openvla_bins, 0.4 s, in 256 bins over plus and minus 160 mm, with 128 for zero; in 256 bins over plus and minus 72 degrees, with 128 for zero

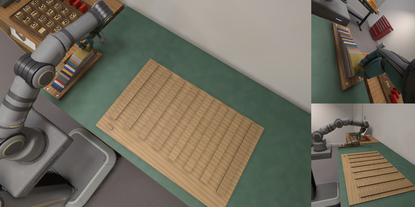R -307 -253 885, -4 34 94, -100 5 -6, 12, tips 13 26 105, 18 50 106, 4 50 106. Base. Camera 1702, 4 -34 -94

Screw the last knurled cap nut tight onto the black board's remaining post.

127 127 128 125 155 203 0 128 131 126 128 124 127 128 126 128 128 128 128
